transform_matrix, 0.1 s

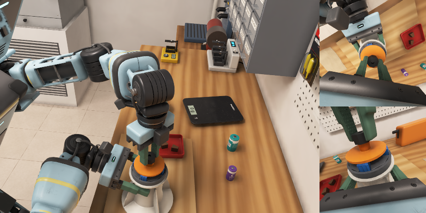R 596 75 101, 96 3 -26, 3 -100 -1, 79. L 596 74 192, -1 1 -100, 52 85 0, 29. Base. Camera 703 -403 729, -15 78 -61, 97 23 5
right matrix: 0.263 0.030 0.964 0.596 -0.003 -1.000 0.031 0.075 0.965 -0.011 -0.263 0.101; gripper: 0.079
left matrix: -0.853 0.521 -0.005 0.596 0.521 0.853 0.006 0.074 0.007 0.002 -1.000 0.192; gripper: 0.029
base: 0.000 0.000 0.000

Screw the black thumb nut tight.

right matrix: 0.261 0.031 0.965 0.596 0.001 -0.999 0.032 0.075 0.965 -0.007 -0.261 0.101; gripper: 0.070
left matrix: -0.783 0.621 -0.013 0.596 0.621 0.783 0.006 0.073 0.014 -0.003 -1.000 0.192; gripper: 0.040
